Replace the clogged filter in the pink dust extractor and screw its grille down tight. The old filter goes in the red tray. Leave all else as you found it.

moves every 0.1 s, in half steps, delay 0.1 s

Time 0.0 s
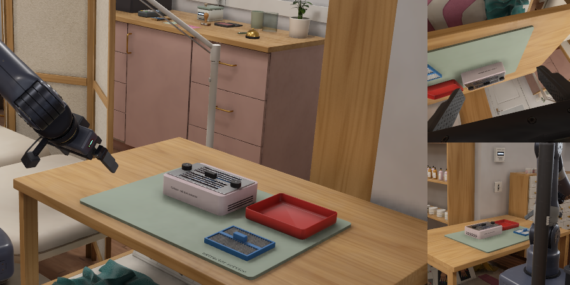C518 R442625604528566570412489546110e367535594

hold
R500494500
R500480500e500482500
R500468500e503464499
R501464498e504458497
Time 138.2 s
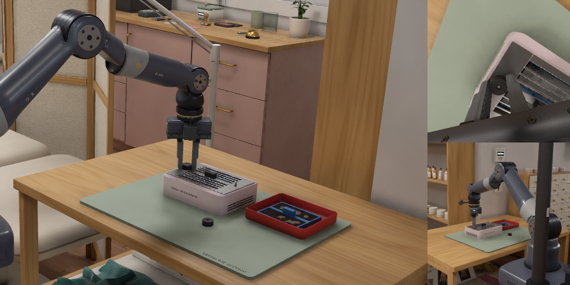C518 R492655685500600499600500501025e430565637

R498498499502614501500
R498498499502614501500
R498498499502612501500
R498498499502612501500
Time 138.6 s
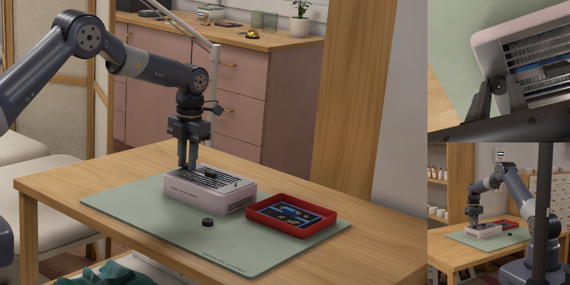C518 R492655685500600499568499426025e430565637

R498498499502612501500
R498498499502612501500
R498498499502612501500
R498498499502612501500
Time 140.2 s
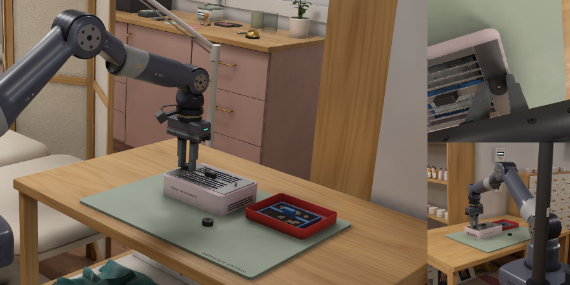C518 R492655685500600499423500564025e430565637

R498498499500454500510
R498498499501406498500
R498498499501388498500
R499498497500386500500
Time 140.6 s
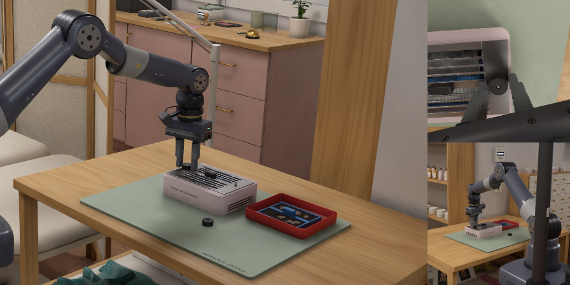C518 R492655685500600500407500536035e430565637

R499500497500386500500
R499500497500388500500
R499498497500388500500
R500498500500388500500
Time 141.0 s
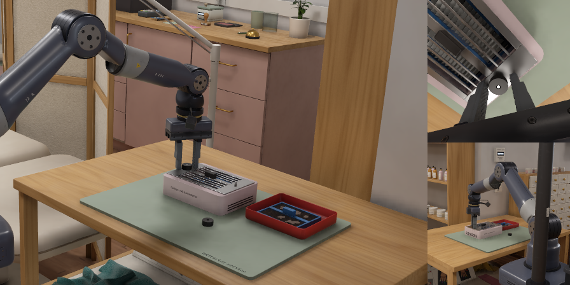C518 R492655685500600500411500455035e430565637

R500498500500388500500
R499498497501388498500
R499498497501388498500
R499498497500386500500
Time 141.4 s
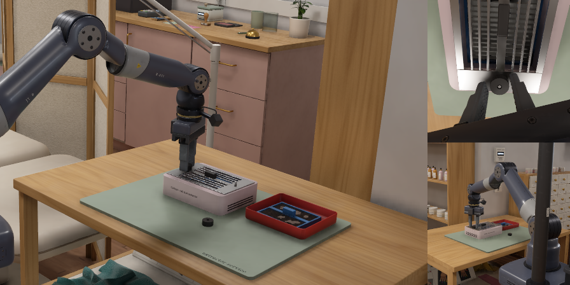C518 R492655685500600500474500404035e430565637

R498498499498386499500
R498498499500386500500
R498498499500388500500
R499498497500388500500
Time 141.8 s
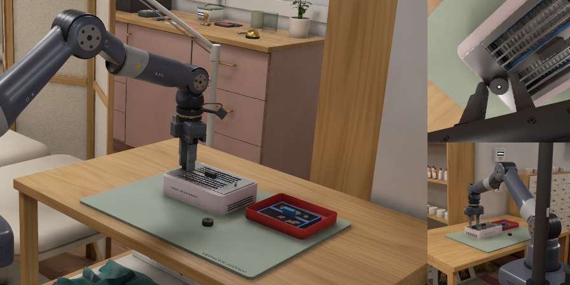C518 R492655685500600499554500416035e430565637

R499498497501386498500
R499498497501388498500
R498498499500386500500
R498498499500388500500
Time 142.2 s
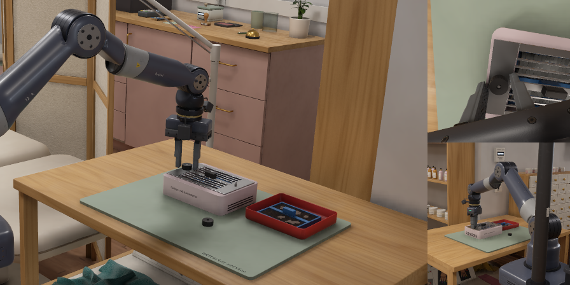C518 R492655685500600500599500484035e430565637

R500498500501388498500
R501498498501394498500
R499498497498434499500
R499500497500476500500
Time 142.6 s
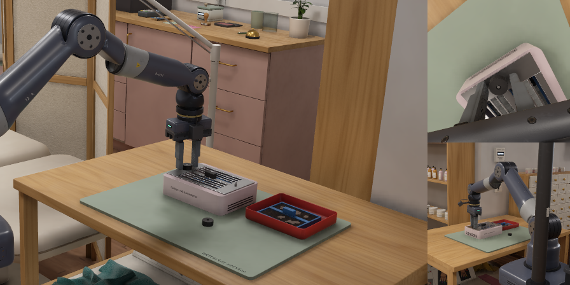C518 R492655685500600500579500562035e430565637

hold
hold
R498498499500502500465
hold
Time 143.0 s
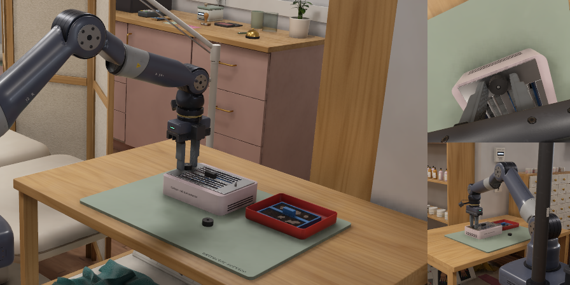C518 R492655685500600500572500570035e430565637

hold
hold
R501498498500506500500
R501498498500546500500
